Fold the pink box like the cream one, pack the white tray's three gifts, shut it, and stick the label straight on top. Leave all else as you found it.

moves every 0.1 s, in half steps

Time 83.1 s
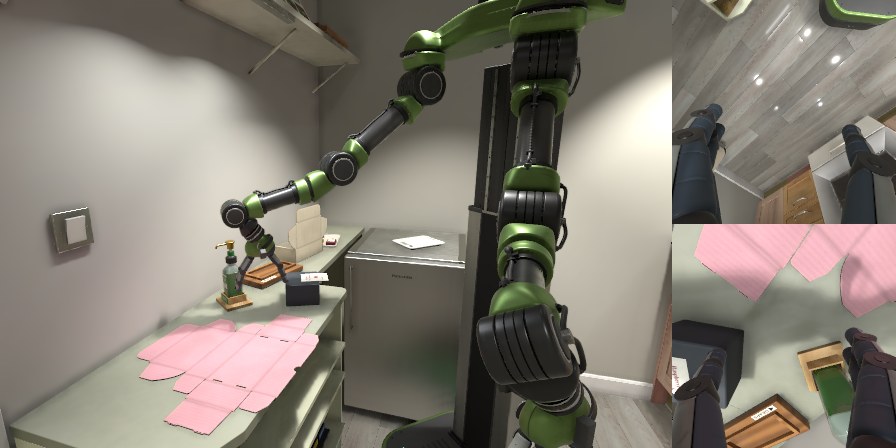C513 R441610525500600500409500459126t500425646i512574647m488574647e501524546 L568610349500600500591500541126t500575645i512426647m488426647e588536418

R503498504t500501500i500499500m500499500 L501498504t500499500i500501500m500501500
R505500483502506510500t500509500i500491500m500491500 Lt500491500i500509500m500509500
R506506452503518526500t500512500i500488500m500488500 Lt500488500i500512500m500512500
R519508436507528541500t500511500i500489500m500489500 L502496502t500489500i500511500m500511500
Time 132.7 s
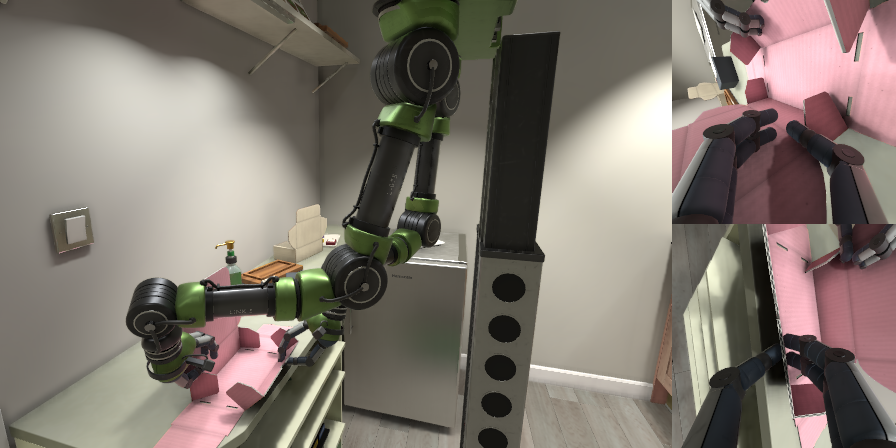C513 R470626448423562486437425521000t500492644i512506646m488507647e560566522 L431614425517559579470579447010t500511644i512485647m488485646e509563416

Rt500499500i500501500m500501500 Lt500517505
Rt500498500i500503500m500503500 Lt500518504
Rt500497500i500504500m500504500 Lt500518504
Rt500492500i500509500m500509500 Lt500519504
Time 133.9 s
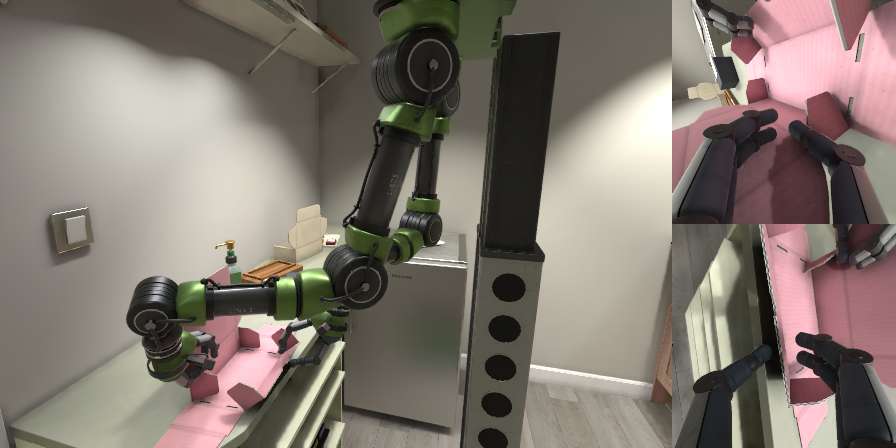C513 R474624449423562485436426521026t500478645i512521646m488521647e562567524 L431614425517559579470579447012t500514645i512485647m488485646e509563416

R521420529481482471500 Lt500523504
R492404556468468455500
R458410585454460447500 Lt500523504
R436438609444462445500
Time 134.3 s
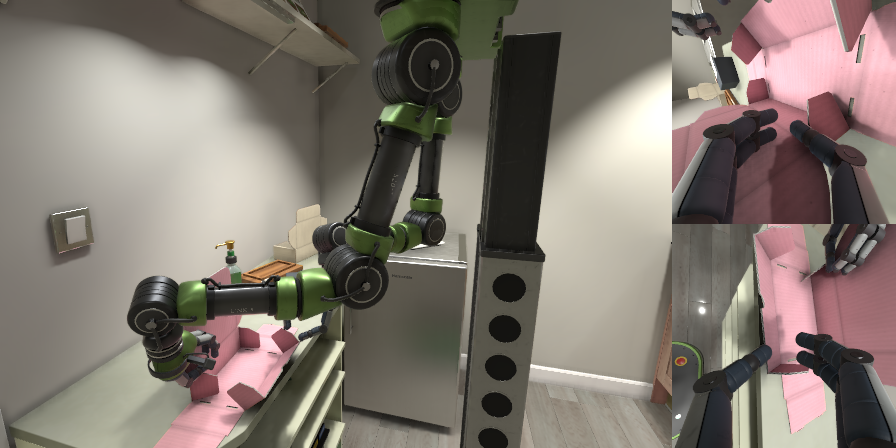C513 R475610456442573464419445520026t500478645i512521646m488521647e564567527 L432613425517559579470579447013t500515645i512485647m488485646e509563416

R424478623436472448500
R425524619429490452500
R431562604423506457500 Lt500523504
R447580568428518470500
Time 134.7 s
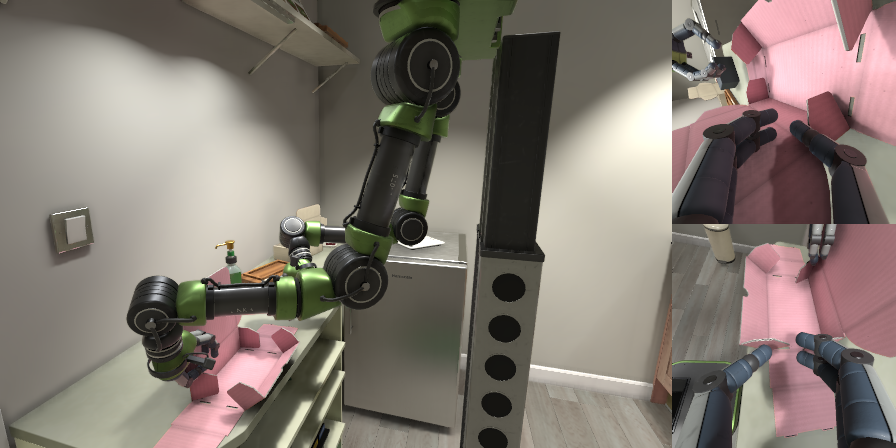C513 R464611475468565430405481525026t500478645i512521646m488521647e550565528 L431613426517559579470579447013t500515645i512485647m488485646e509563416

R461578531440522484500
R479556506462518494500 Lt500524504
R491530495482512499500
R497512496
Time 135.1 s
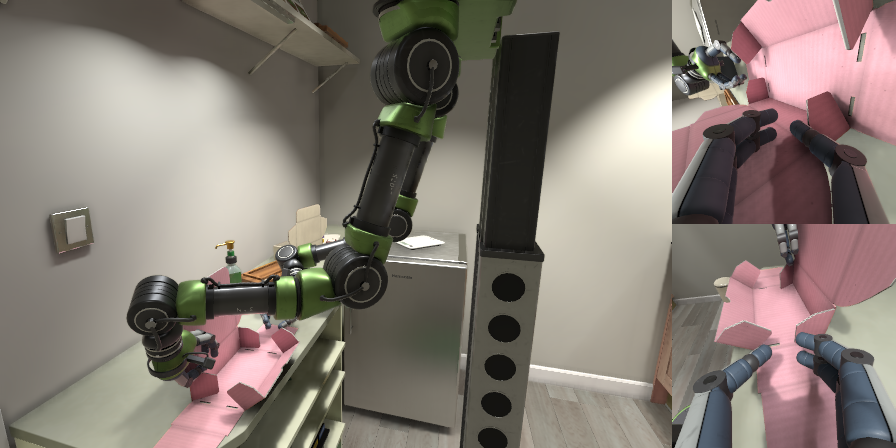C513 R459621478465545418408497538026t500478645i512521646m488521647e542564530 L431613426517559579470579447013t500515645i512485647m488485646e509563416

hold
hold
Lt500525504
hold
hold
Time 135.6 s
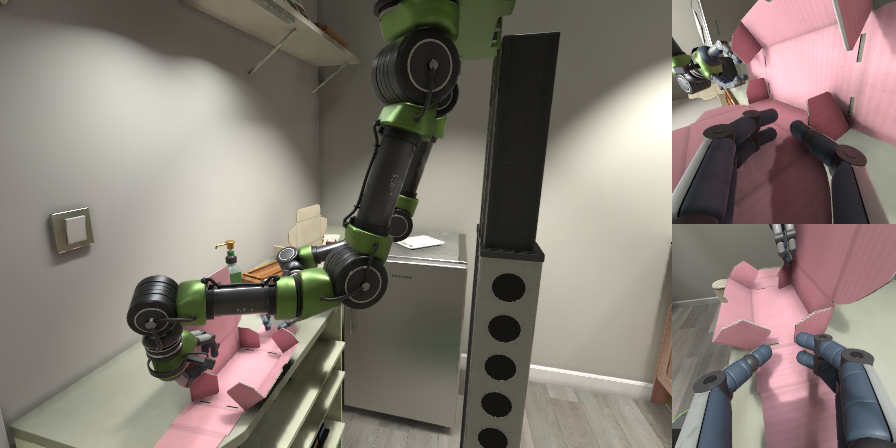C513 R459621478463545418408496539026t500478645i512521646m488521647e543564530 L431613426517559579470579447014t500515645i512485647m488485646e509563416

R499500496
R497500496
Lt500525504
hold
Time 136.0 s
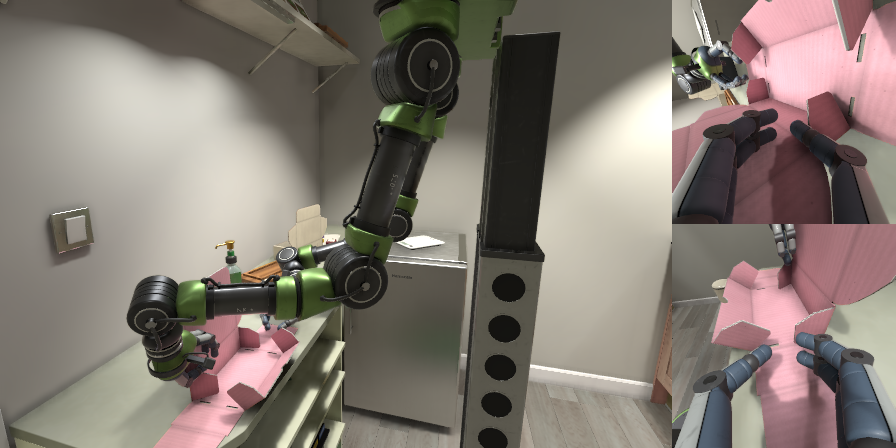C513 R458621478463545418408496539026t500478645i512521646m488521647e542564530 L431613426517559579470579447014t500515645i512485647m488485646e509563416

Lt500526504
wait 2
Rt500497501i500503501m500503501
Rt500478504i500522504m500522503
Rt500448499i500551499m500547500
Rt500439490i500561490m500569485
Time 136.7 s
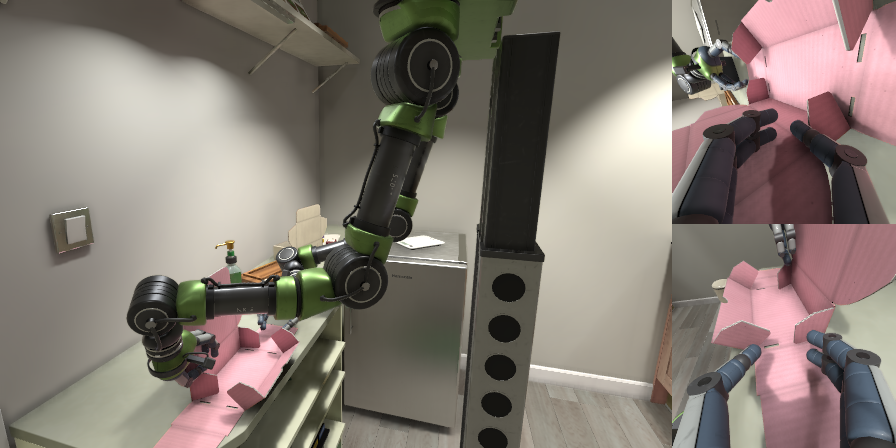C513 R458621478463545418408496539050t500465648i512533650m488533649e542564530 L431613426517559579470579447014t500516645i512485647m488485646e509563416

Rt500441478i500551484m500558481 Lt500526504
Rt500464480i500536481m500538480
Ri500521486
Lt500527504
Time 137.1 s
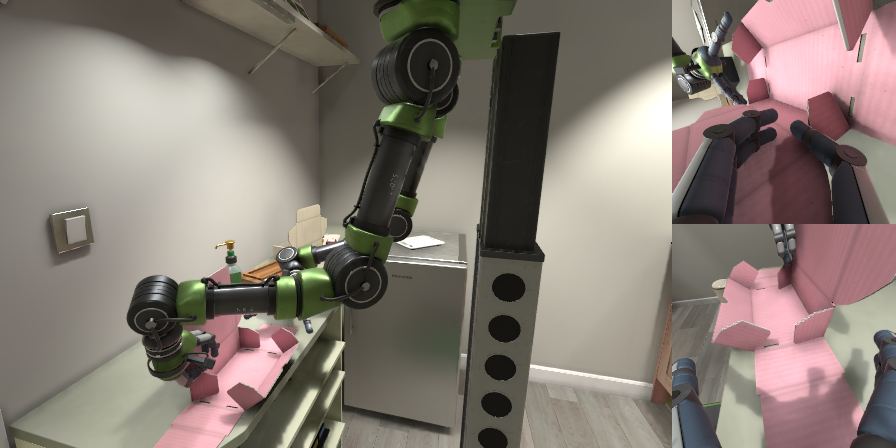C513 R458621478463545418408496539126t500398628i512598632m488600630e542564530 L431613426517559579470579447014t500516645i512485647m488485646e509563416

Rm500502498
R498506490502498500500i500503498
R495516470502494502500
R490526453503492504500t500502502i500499501m500500501
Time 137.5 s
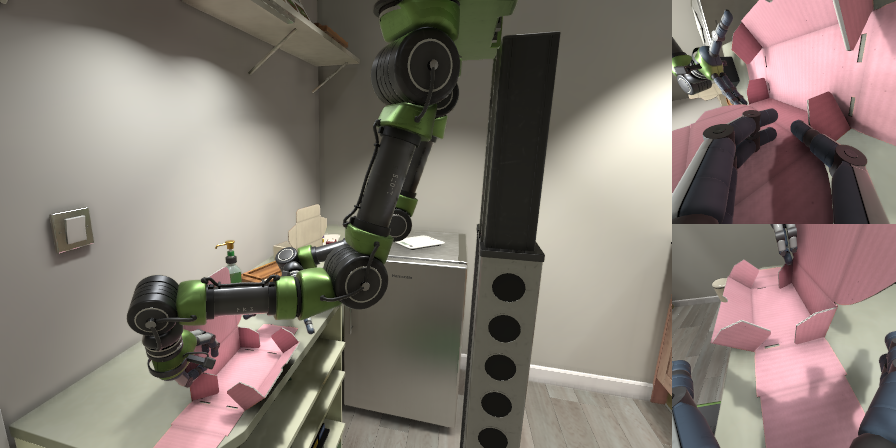C513 R458622477464545418408496538126t500397627i512602629m488602629e541563529 L432613426517559579470579447014t500516646i512485647m488485646e509563416

R488530443501490506500t500504503i500495503m500497502
R486528442501490504500t500503502i500497502m500497502
R484522444501488504500t500502501i500499501
R484514454502490500500t500506504i500495503m500495503
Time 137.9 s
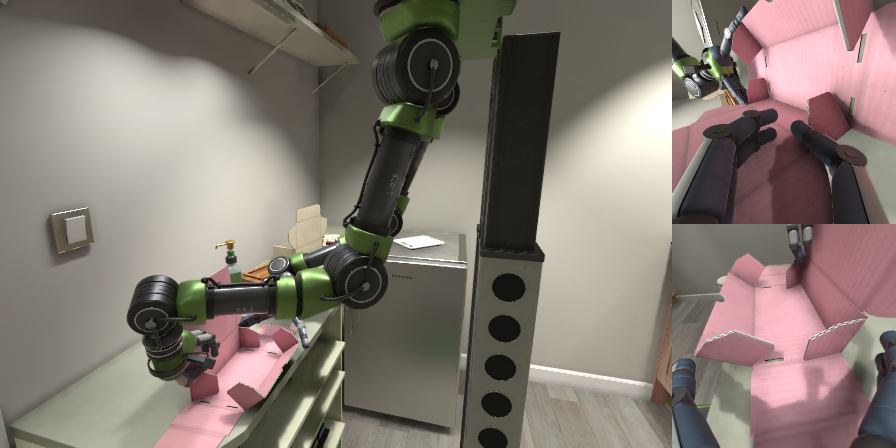C513 R456627467468545416406493532126t500401629i512599631m488599631e533560526 L432613426517559579470579447014t500516646i512485647m488485646e509563416

R484508468502492498500t500505503i500495503
R487502482499496494500t500505503i500495502m500495502
R486498492499498492500t500505504i500496503m500496502
R487498498499500492500t500499499i500495503m500496502
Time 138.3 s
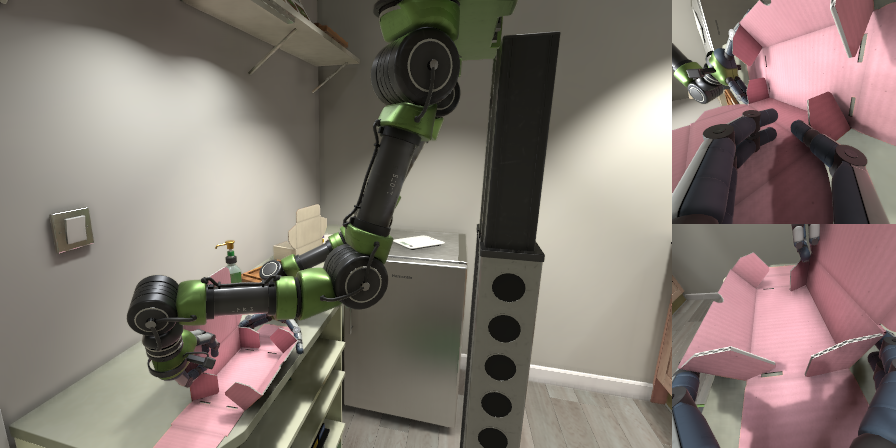C513 R454628463473545415404496529126t500405632i512593634m488593634e525557524 L431613426517559579470579447014t500516646i512485647m488485646e509563416

R488498500498502490500t500499499i500495503m500495503
R488498500496502490500i500493505m500495504
R488496500496502490500m500495504
R490496500499502492500i500496503m500496503
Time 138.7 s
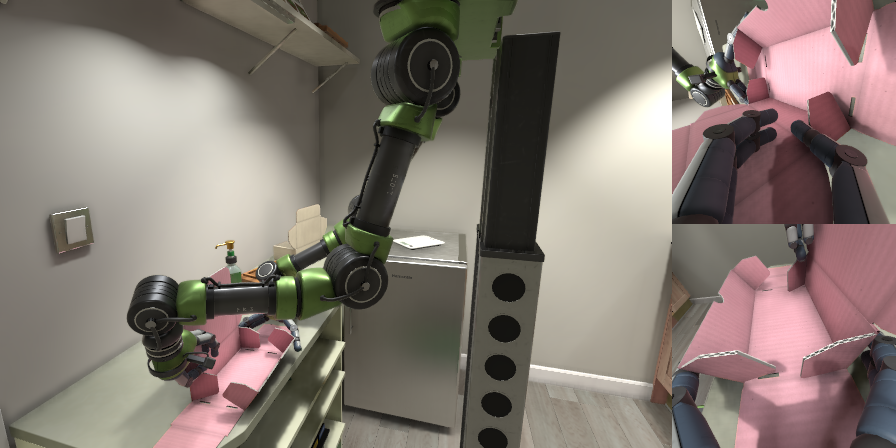C513 R453627463475545414404501529126t500405632i512586639m488588638e520554524 L431613426517559579470579447014t500516646i512485647m488485646e509563416

Rt500501501i500499501
Rt500505503i500497501m500497501
R496498499t500511507i500492503m500493503
Rt500517509i500487505m500489505
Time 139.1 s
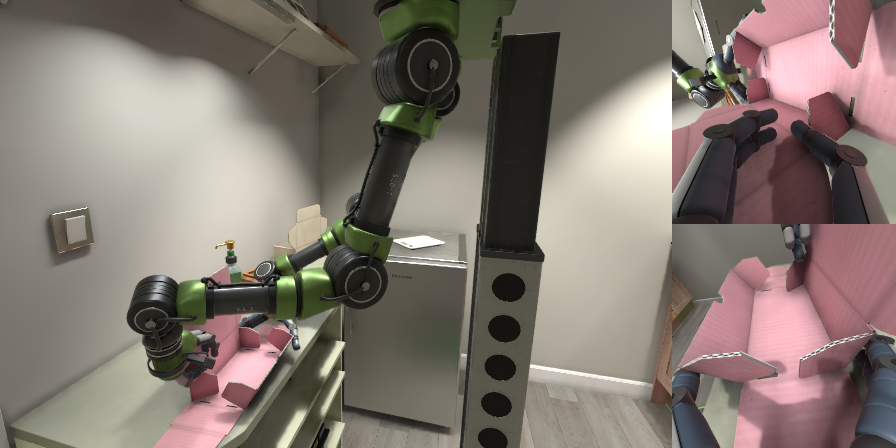C513 R452627464476545414404503529126t500407633i512582641m488583640e519554524 L431613426517559579470579447014t500516646i512485647m488485646e509563416

Rt500516508m500490504 Lt500526503
Rt500513507i500491504m500492504
Rt500510505i500492504m500492504
R497502496500502500500t500507505i500493504m500494504
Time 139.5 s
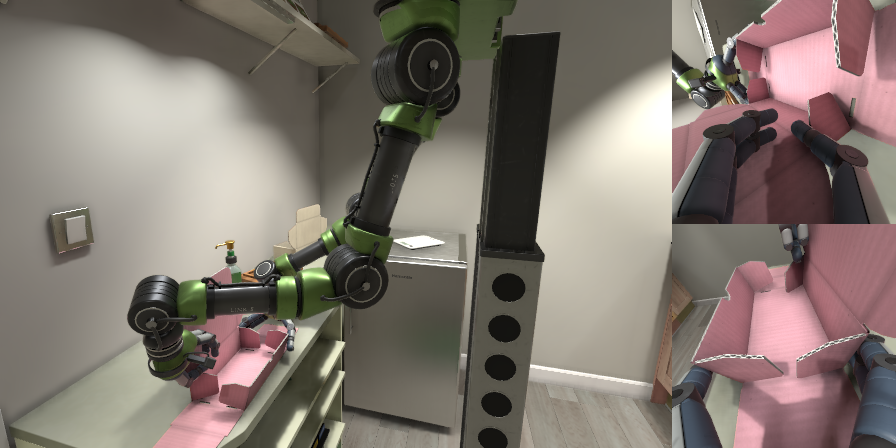C513 R452627464476545414404503529126t500419640i512575644m488574645e519554524 L432613426517559579470579447015t500517645i512485647m488485646e509563416

Rt500505504i500496503m500497502
Rt500505504i500499502m500500501
R499502494t500505504 Lt500525504
Ri500498501m500500501
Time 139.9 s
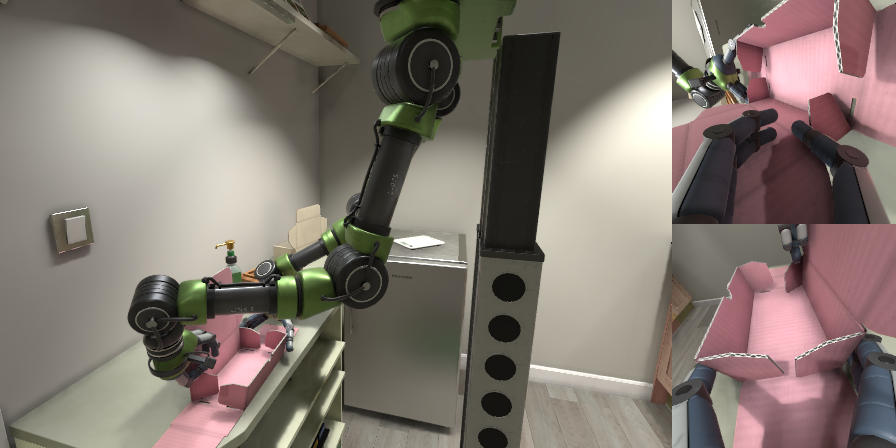C513 R452627464475545414404503529126t500419642i512577645m488575646e520554524 L432613426517559579470579447015t500517645i512485647m488485646e509563416

Rt500506504
Rt500507504i500496502
Rt500508504i500496502m500498501
Rt500508504i500495503 Lt500524504
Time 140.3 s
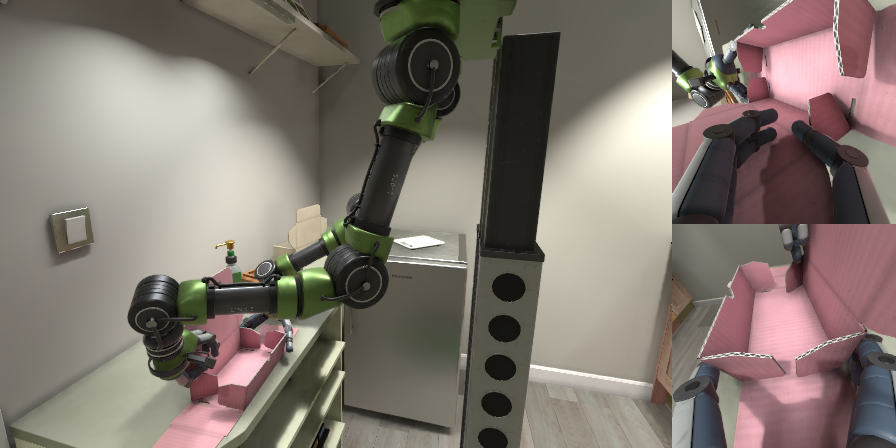C513 R452627464475545414404503529126t500420644i512577645m488576646e520554524 L432613426517559579470579447015t500517645i512485647m488485646e509563416

Rt500516506i500487505m500489504
R495502495500500498500t500525508i500478507m500481506
R495502495499500496500t500532507i500472507m500474506
R495502497499500494500i500476505m500476505 Lt500523504
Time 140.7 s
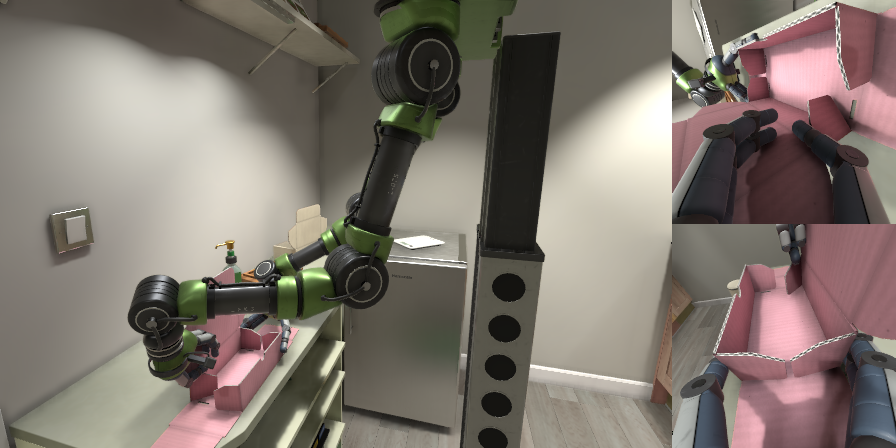C513 R452626464475545414405504530119t500433648i512569648m488570648e519553524 L432613426517559579470579447016t500518646i512485647m488485646e509563416

R497502496499500494500m500476505
R497500496499498494500 Lt500522504
R497500496499498494500
Rm500476505 Lt500521504
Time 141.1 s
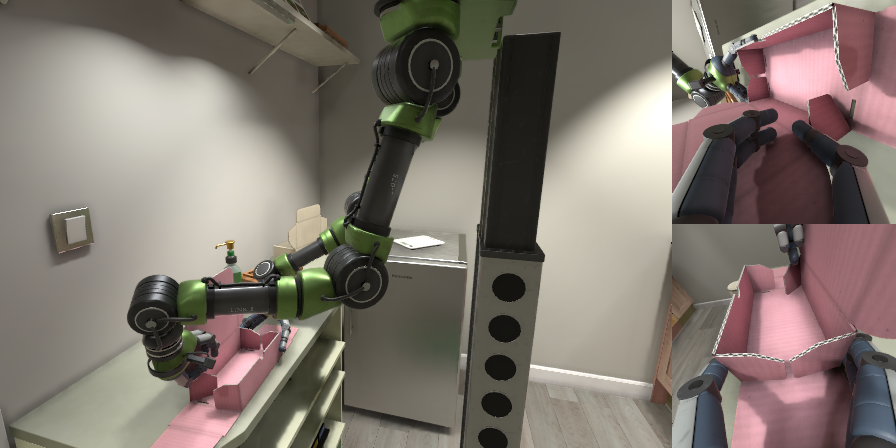C513 R451626464475545414405506530118t500433648i512567648m488569648e518553524 L431613425517559579470579447016t500518646i512485647m488485646e509563416

R499502496
Lt500521503
Lt500521503
hold
L502510500500498498500t500520503
L504492489492494501500
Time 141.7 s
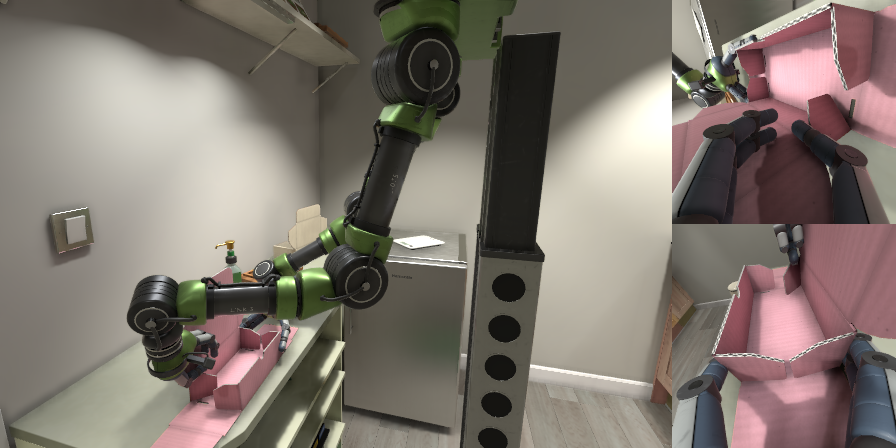C513 R451626464476545414405506530118t500433648i512567648m488569648e518553524 L431613425517559579470579446015t500517646i512485647m488485646e509563416

L506472477484488503500
L503456469481484505500
L495452470481484505500t500509501
L481460483487490504500t500499500
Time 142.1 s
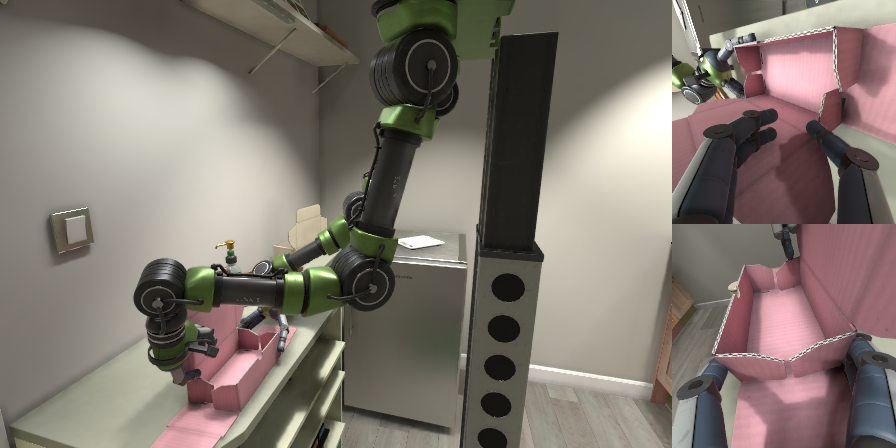C513 R450626464476545414405506530117t500433648i512567648m488569648e518553524 L431608421509568573473572436033t500535649i512485647m488485646e513564417

R506502501 L467476498492496501500t500485498
L455486508t500483497
R506502501499500496500t500521504m500475505 L458492505t500486497
R512504498499504496500 L497496480
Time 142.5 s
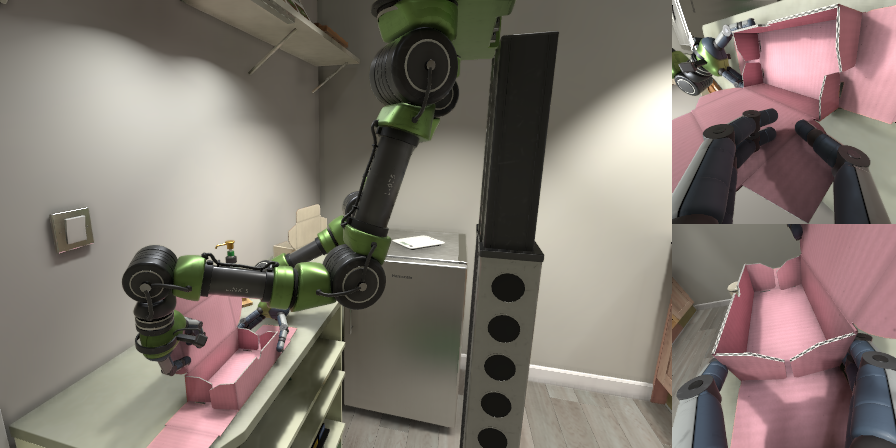C513 R450626464475545414405507531117t500433648i512567648m488569648e518553524 L425605421508570571474570434018t500519646i512485647m488484647e508563417

R518504497500508498500 L538502449
R522504496500512498500 L551510420502506500500
R524504496500514498500 L535518400504514499500m500502500
R521504494499516496500 L496526387508522501500m500501500
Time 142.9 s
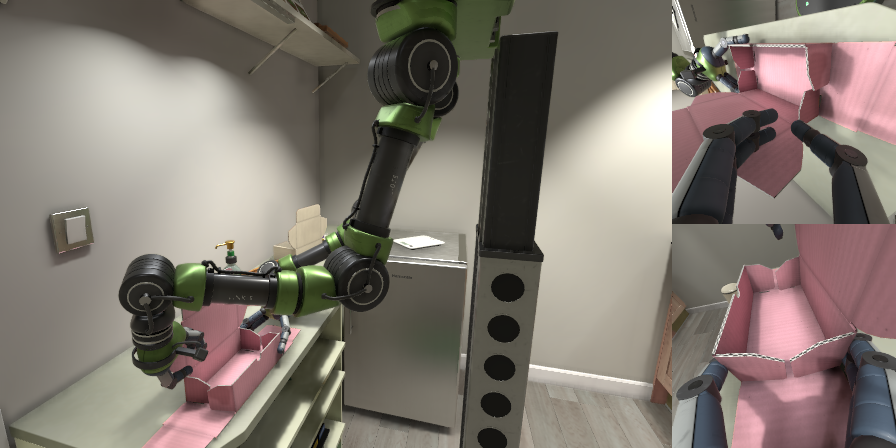C513 R452626463470545416407506537117t500433648i512567648m488569648e526557525 L430606410510569571472571435015t500516646i512485647m488484647e509563414

R517502495499514496500 L464536376511524504500
R512502498499510496500 L446544378511518516500
L439550383513510528500
Rt500520504m500474505 L440554391512502536500
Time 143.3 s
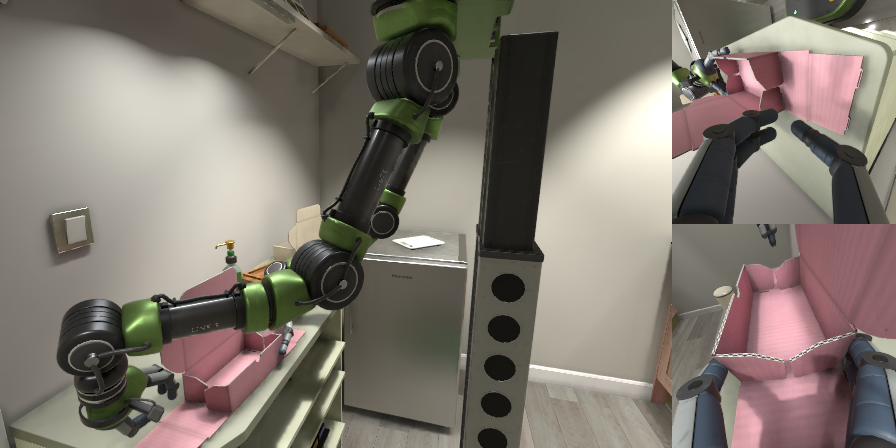C513 R453626462465545418410507542117t500433648i512567648m488569648e532560525 L422613389514564575460573445015t500516646i512485647m488485647e496556401

L444552400513500538500
L461536430507498529500
R507504503
hold
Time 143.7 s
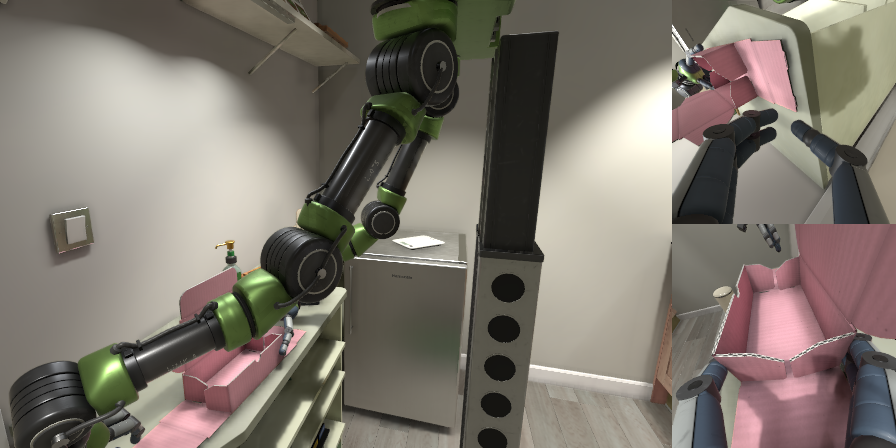C513 R453626462465545418410507543117t500433648i512567648m488569648e532560525 L414620376503561579447569450015t500516646i512485647m488485647e488547390

hold
hold
hold
R506480501496500499500 L504506499499500494500
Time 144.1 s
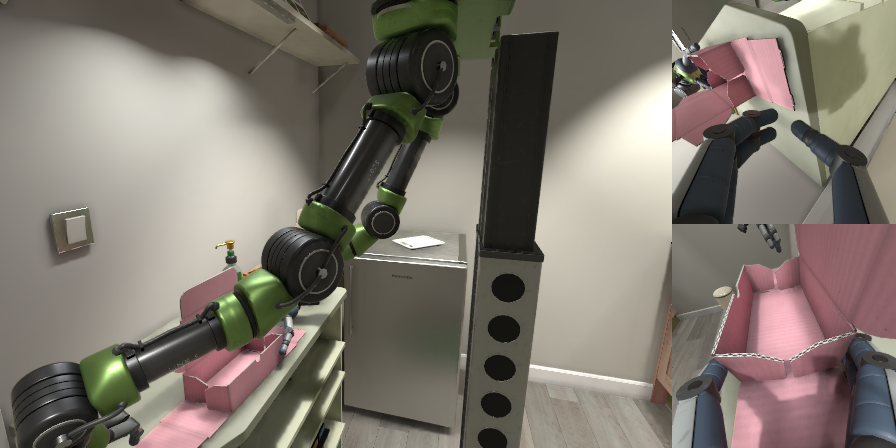C513 R453626462465545418410507542117t500433648i512567648m488569649e532560525 L414620376502561579447568449015t500516646i512485647m488485647e488548390

R507456503490500502500 L506512497496500490500
R504436501486500502500 L508516497496500487500
R502428502487500504500 L511518496494498487500
R504428501487500504500 L512520498494498487500
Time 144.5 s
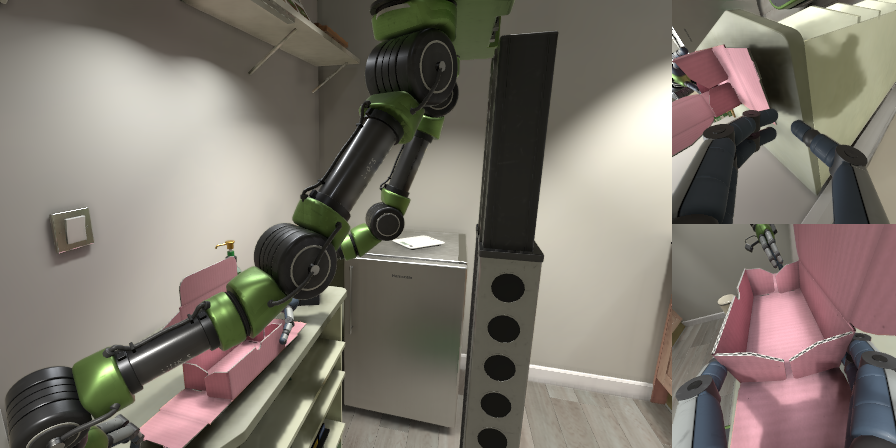C513 R454618462464540416410508542117t500433648i512566648m488568649e536562526 L415623375506563578452570447015t500516646i512485647m488485647e486545389

R502430502487500504500 L510518500494498487500
R504452501t500520504m500473505 L513514516500502488500
R502474502494500503500 L516510534508504490500
L520508545513504492500
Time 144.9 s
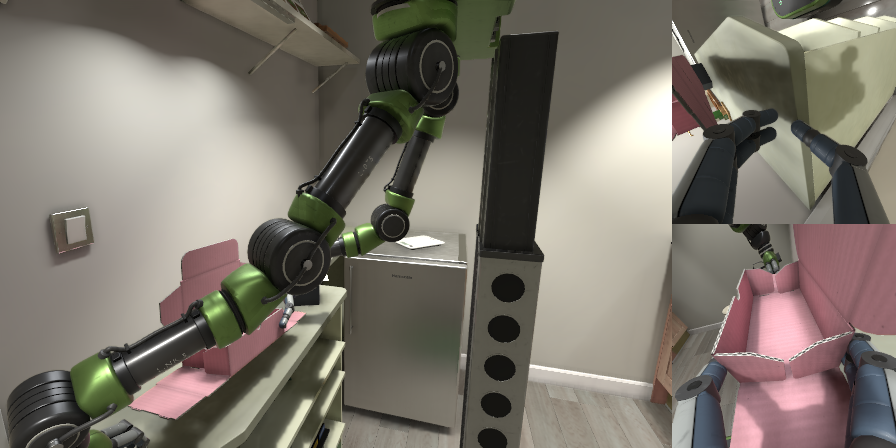C513 R454609462464535414410509542117t500432648i512566649m488568649e540563527 L417626377511562577457573447015t500516646i512485647m488485647e483544388

R502500502 L521506549515504493500
R502514502502500500500 L517502538
R502532502508500497500 L510500523
R502544502511500496500 L506498513
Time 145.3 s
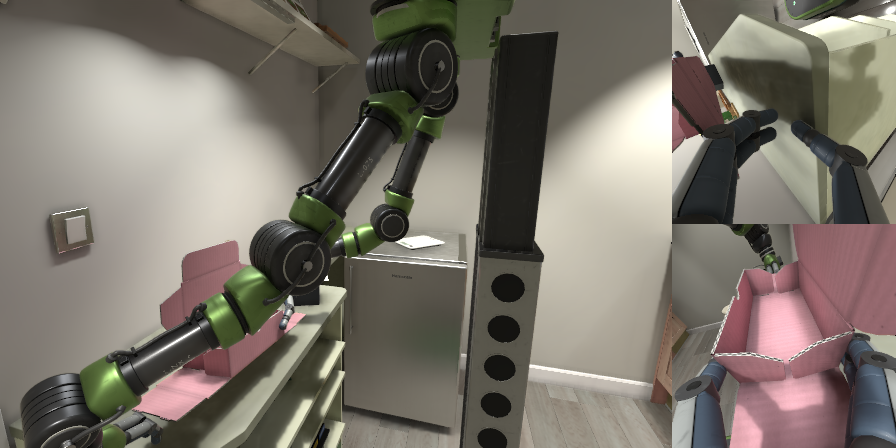C513 R454611462464536414410509542117t500432647i512566649m488568649e539563526 L419627383514557581458578453015t500516646i512485647m488485647e484545390

R502548502513500496500 L506496511
R502550502513500496500 L508496511498500502500
R502552502515502495500 L508494513496498503500
R502552502515502493500 L509490515492498503500
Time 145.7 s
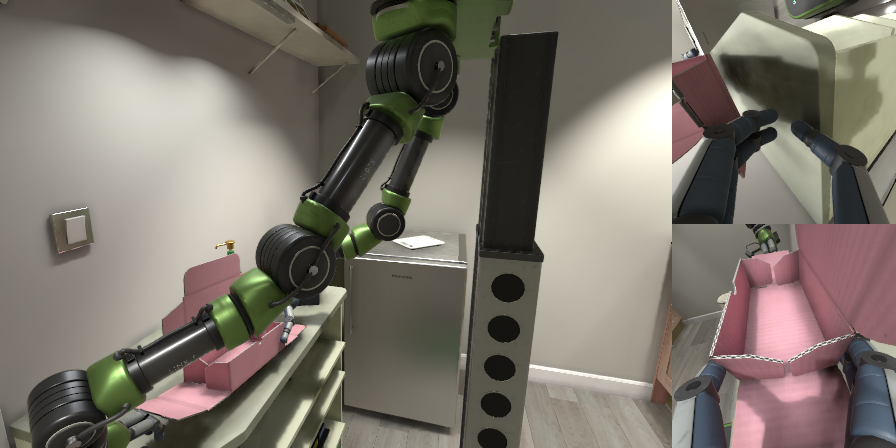C513 R454620462465543417410508542118t500431647i512565649m488567649e536562526 L420627385513557581458577452014t500516646i512485647m488486647e487547392

R502550502515502495500 L512482520490498502500
R502534502511500496500i500484504m500475504 L517466527486496502500m500499500
L522452535484496503500
L527442540482496501500m500498500
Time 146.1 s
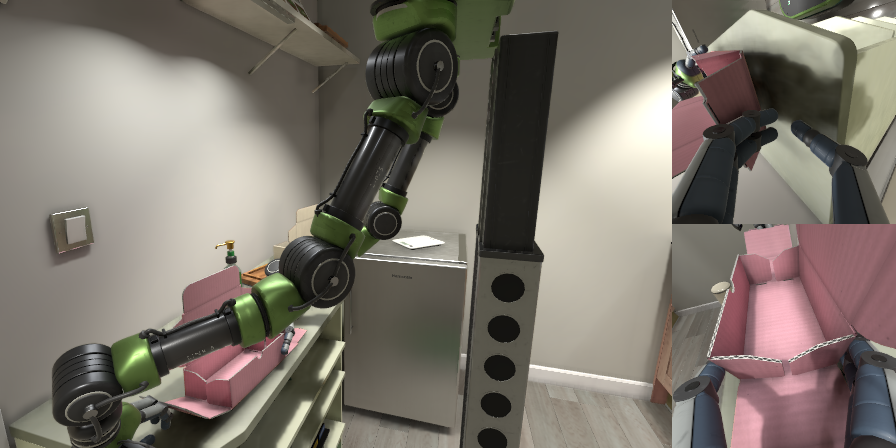C513 R454626462466549420410507543119t500430647i512566649m488567649e533561525 L422623388511563576458573446014t500516646i512485647m488486646e495555400

L531442547484496499500
L531448551489498496500
L534456555495500493500
L537464559496500490500m500498501
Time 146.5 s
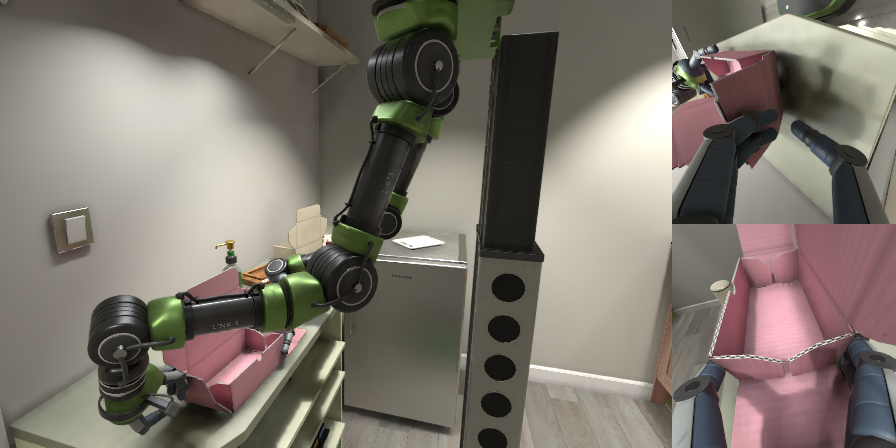C513 R454626462466549420410506543118t500431647i512565649m488566649e533560525 L427614396511569571460569439014t500516646i512485647m488486646e504561408

L539470560498500490500m500497501
L541476562496500489500
R504502501 L539478560498500490500
L528484544499500492500m500498500
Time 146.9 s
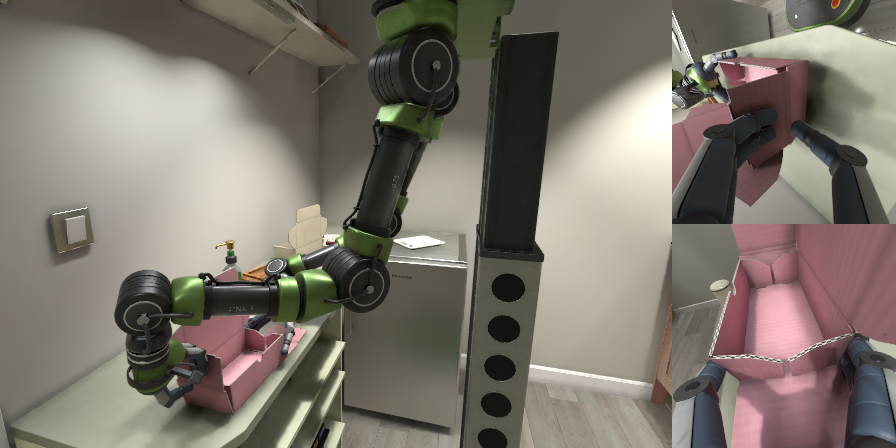C513 R454626462466550420410506543118t500431647i512565649m488566649e533561525 L433610406515570570464569437015t500516646i512485647m488485647e510563414

L516492524
hold
hold
Li500498500
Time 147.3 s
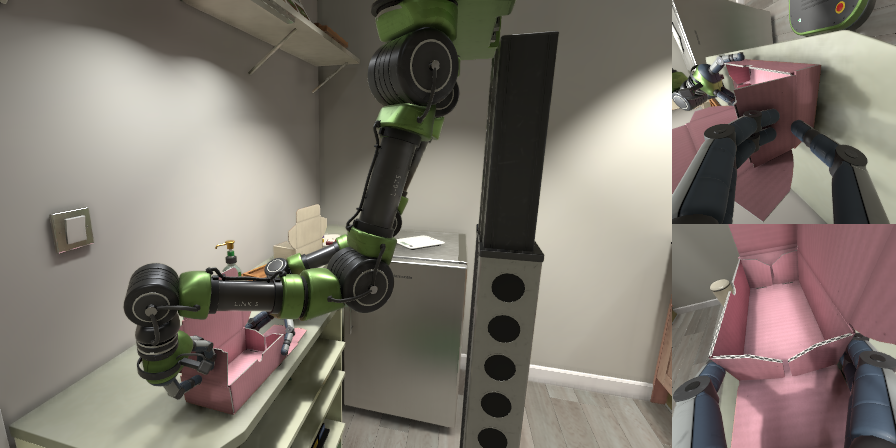C513 R454626462466550420410506543118t500431647i512565649m488566649e533561525 L435609409516570570466570437014t500516646i512486646m488485646e512564415

hold
R502498502500500500500
Li500498501m500499501
hold
Li500498501
R502498502500500500500 Li500498501
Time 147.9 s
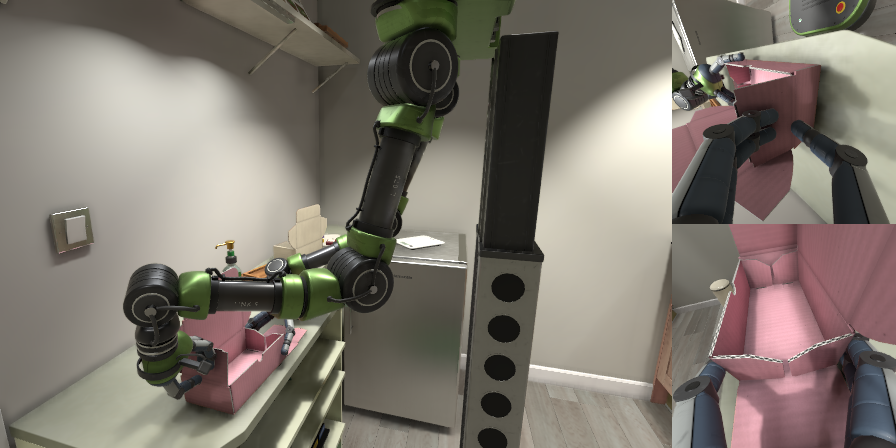C513 R454626463465549420410505542117t500431647i512565649m488566649e534561525 L435609409516570570466570438015t500516646i512485647m488484647e512564415

hold
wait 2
Rt500515504i500490503m500483504 L512502510504500499500t500505500i500493500m500494500
Rt500504501i500497501m500495501 L522506519508500497500t500504500
Rt500499500i500501500m500501500 L526512522508500497500t500511500i500483500m500485500
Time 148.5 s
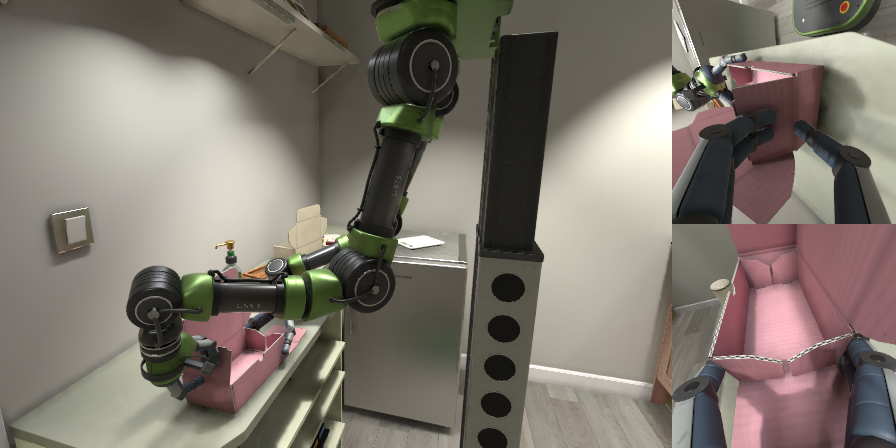C513 R454626463466549420409505542120t500429646i512566649m488567649e534561525 L437609410517568572466572439022t500520646i512482646m488481646e513564415

Rt500499500 L522514521t500503500i500489501m500491501
L515516518t500509500i500482500m500484500
Ri500499501m500498501 L513518516498498502500t500504500i500487501m500490500
L512520522490498504500t500512500i500479500m500484499
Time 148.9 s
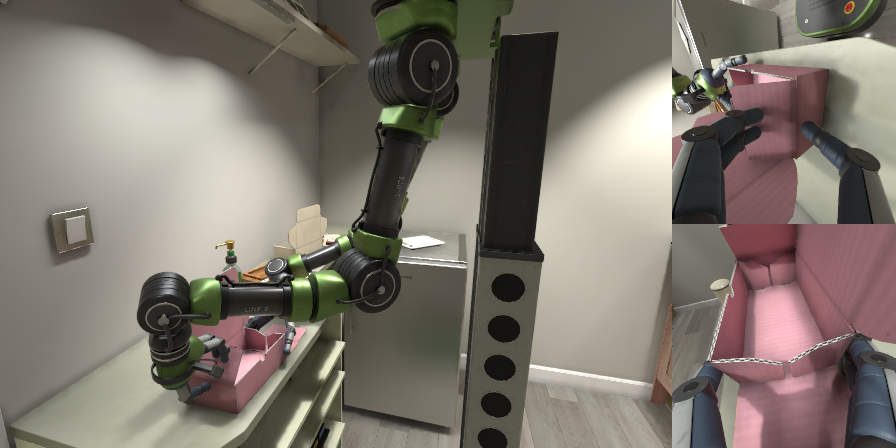C513 R454626463466550420409505542125t500427646i512569648m488569649e534561525 L439612413517567572467573440045t500529646i512468646m488466647e515565416

Rt500503502i500498501 L513518526485496507500i500482500m500495500
Ri500497501m500497501 L510512523m500499500
Rt500504502i500496502 L506506513492498503500m500503500
Rm500496501 L503502506i500498500m500503500
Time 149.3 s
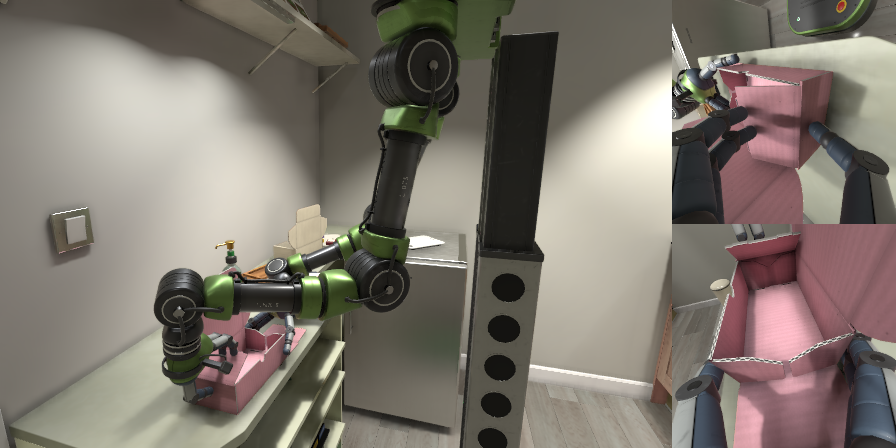C513 R454626463466549420410505542125t500427646i512570649m488569649e534561525 L440615416514572568466568435062t500537646i512453646m488462646e520566419

Rt500505502i500495502 Li500507501
Ri500494502m500495501 Li500511501m500503500
Rt500506502i500493502
Li500509500m500501500
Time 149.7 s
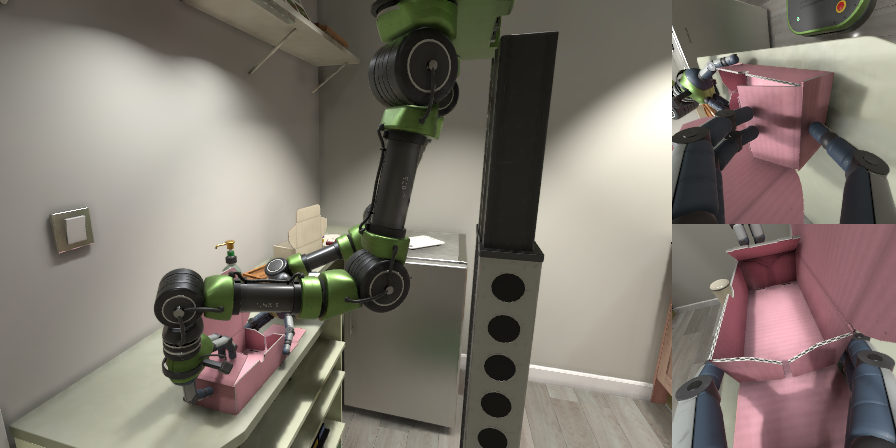C513 R454626462465549420410505542124t500427646i512569649m488568649e534561525 L440615416514572568466568435058t500537646i512460647m488465647e520566419

Rt500507502m500495501 Li500508500
R505498503499502496500t500507503i500493502 Li500508500
hold
R505498503499502496500m500495502
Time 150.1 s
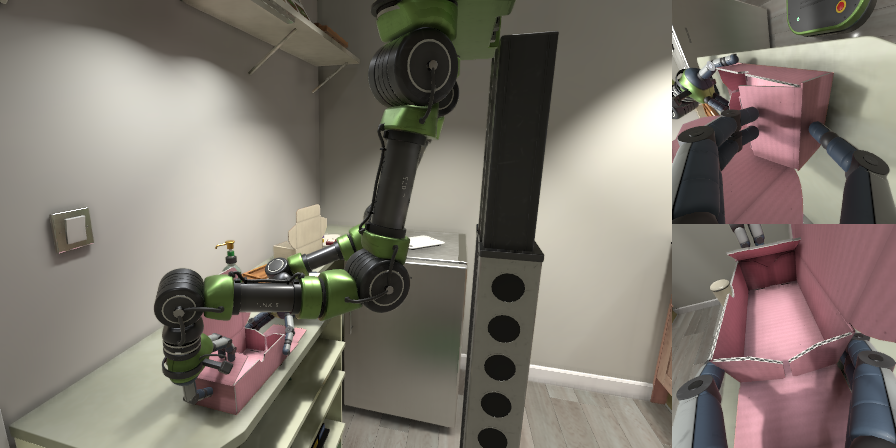C513 R454626463466550420410506543124t500427647i512568649m488568649e534561525 L440615416514572568466568435055t500537646i512465647m488465647e520566419

Rt500508503i500493502 Li500505499
Rm500494502
R502498502 Li500504499
Rt500509503i500493502m500493502
Rt500497498i500507497m500507497 Li500502500
Rt500496498i500508497m500508497
Rt500496498i500508497m500508497 Li500501500
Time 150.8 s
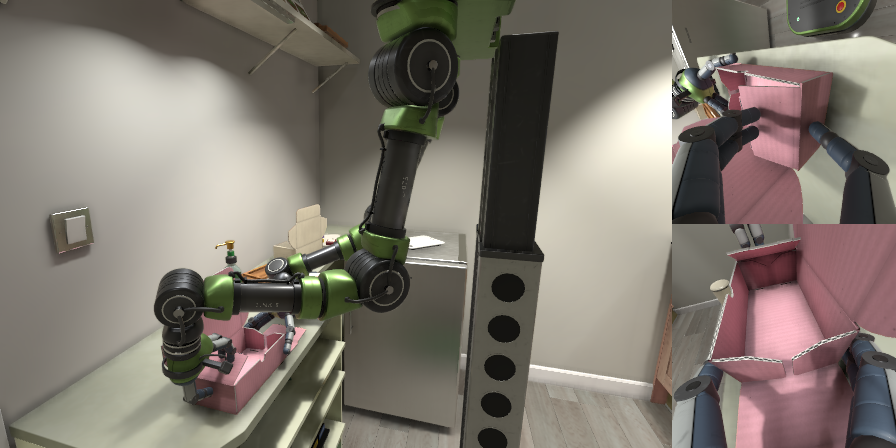C513 R454626463466550420410507543126t500425645i512574646m488573647e534561525 L440615416514572568466568435054t500537646i512466646m488465647e520566419

Ri500503498m500503498
Rm500499500
Ri500497501 Li500500501
Rt500502501i500496502
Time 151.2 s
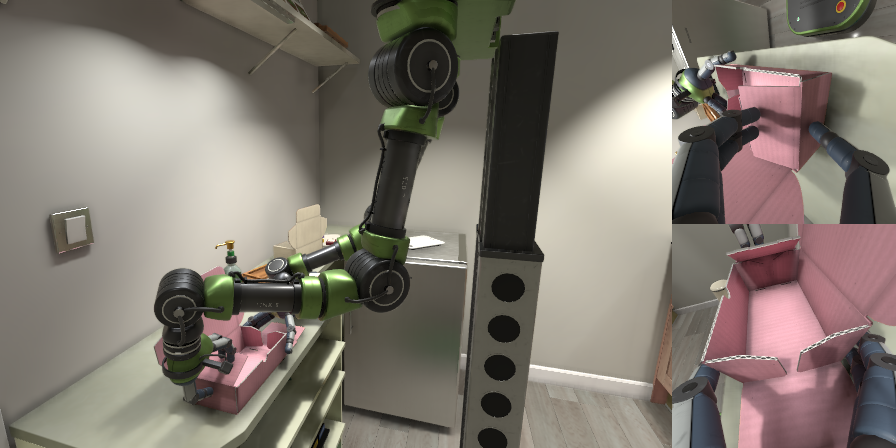C513 R454626463466550420410507543126t500422644i512579644m488575646e534561525 L440615416514572568466568435055t500537646i512466646m488465647e520566419

hold
Rt500503502i500495503m500498501 Li500499500
Ri500494503 L503502506492500503500t500499500i500500499m500501500
Rt500504502i500493503 L506504509479498508500
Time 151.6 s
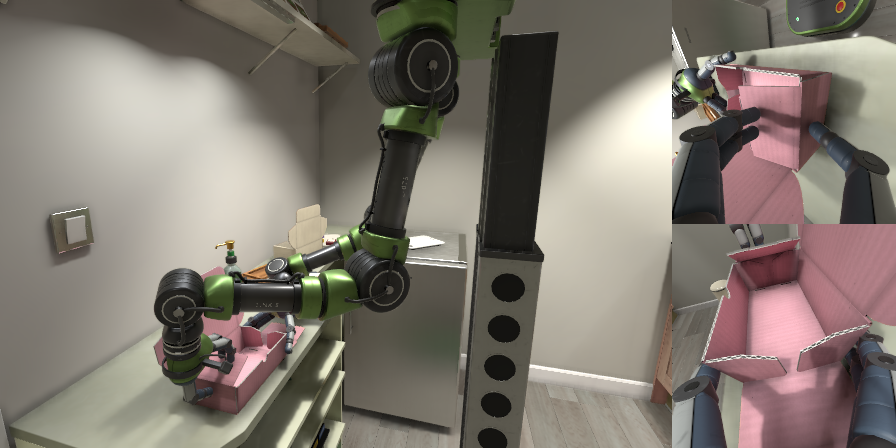C513 R454626463466550420410507543126t500422644i512579645m488575646e534561525 L440615416514573567466567434054t500537646i512466647m488465647e520566419

Rt500505502i500492503m500498501 L507506515466494512500t500497500i500502500m500502500
Ri500491503 L507508517458494516500t500494499i500504500m500504500
Rt500505502i500491504 L507508515456494516500t500491498i500507500m500507499
Ri500491504 L504508513456494516500t500499500i500499501m500501500
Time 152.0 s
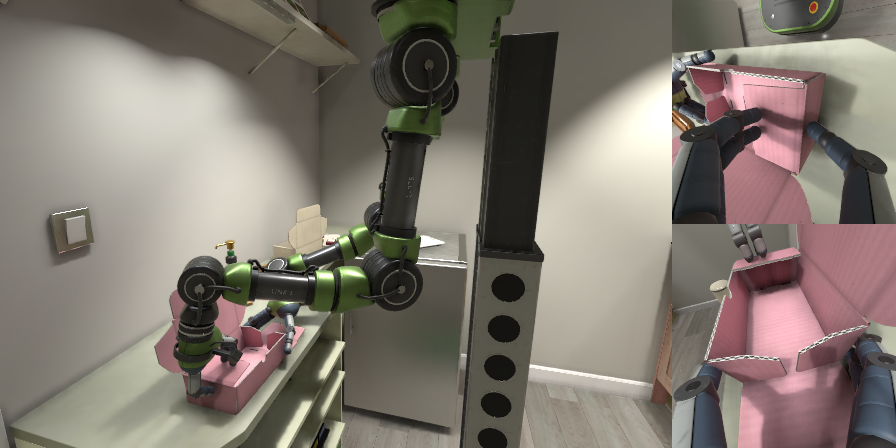C513 R454626463465550420410507543126t500424645i512577645m488574647e534561525 L441617418506586550463549421048t500533645i512469646m488469646e528567423

Ri500491504 L504512511456492516500t500498500i500501500m500501500
Rt500504502i500490504 L502516510458492517500t500495500i500503500m500502500
Ri500490504 L501520508458494517500t500495499
Ri500489504 L501522506462496517500t500494499i500504500m500504500
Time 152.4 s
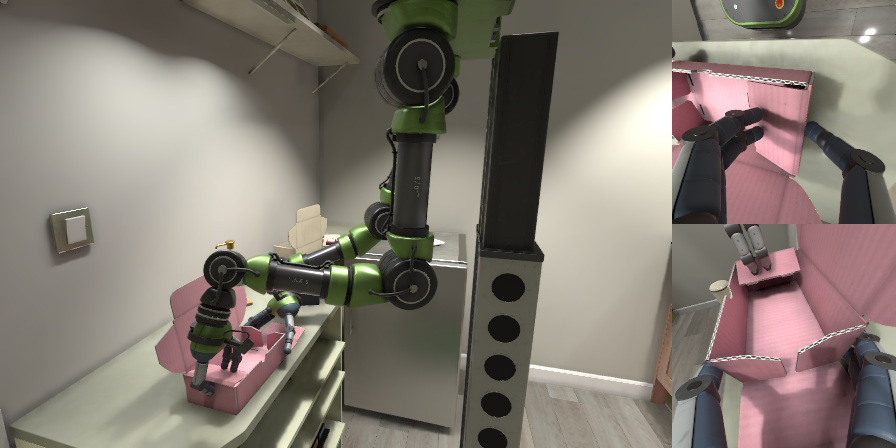C513 R454626463465550421410507544126t500425646i512576646m488574647e534561525 L441619419496596527464524410044t500531645i512470646m488471646e536567424

L501524504468496512500i500505499
Ri500489504 L500526500477496508500t500495500m500503500
Ri500489504m500501500 L500526498485498507500t500495500i500504500
Ri500489504m500501500 L499522496489498504500t500494499i500504500m500503499
